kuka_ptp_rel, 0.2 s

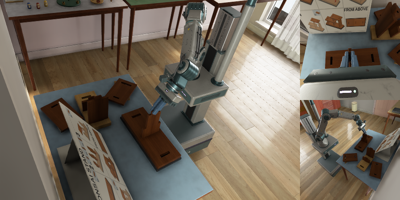R joints -26 27 25 88 -50 48 70, 576 386 196, 60 6 -80, 8 -100 -1, 7. Torso joints 398. Base. Camera 1017 955 939, -42 -59 -69, -87 47 14

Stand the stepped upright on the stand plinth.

PTP_REL {A1 -0.03, A2 -0.20, A3 0.00, A4 0.18, A5 0.06, A6 0.02, A7 0.04}
GRIP(0.0)
